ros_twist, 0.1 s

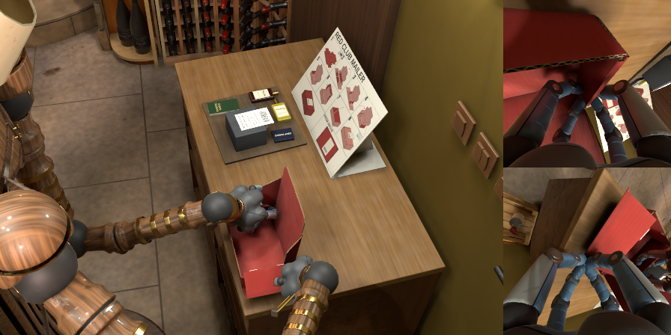R 635 -188 858, 4 47 -88, 37 82 45, 8, tips 0 -16 175, 8 0 171, -7 12 175, -14 -3 173. L 652 77 858, 59 32 -74, -61 78 -14, 23, tips 0 20 178, 22 0 179, -4 -23 180, -21 1 178. Base. Camera 224 -901 2329, 24 59 -77, 93 -38 0

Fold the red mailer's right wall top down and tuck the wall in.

right_twist: {linear: {x: 0.092, y: -0.005, z: 0.000}, angular: {x: -0.03, y: -0.06, z: 0.37}}
right_gripper: {position: 0.000}
right_thumb: {thumb_x: 0.000, thumb_y: 0.000, thumb_z: 0.000}
right_index: {index_x: 0.000, index_y: 0.000, index_z: 0.000}
right_middle: {middle_x: 0.000, middle_y: 0.000, middle_z: 0.000}
right_ring: {ring_x: 0.000, ring_y: 0.000, ring_z: 0.000}
left_twist: {linear: {x: 0.009, y: -0.017, z: 0.001}, angular: {x: 0.01, y: 0.01, z: 0.27}}
left_gripper: {position: 0.009}
left_thumb: {thumb_x: 0.000, thumb_y: 0.000, thumb_z: 0.000}
left_index: {index_x: 0.000, index_y: 0.000, index_z: 0.000}
left_middle: {middle_x: 0.000, middle_y: 0.002, middle_z: 0.009}
left_ring: {ring_x: 0.003, ring_y: -0.015, ring_z: 0.008}
cmd_vel: {linear: {x: 0.000, y: 0.000}, angular: {z: 0.00}}
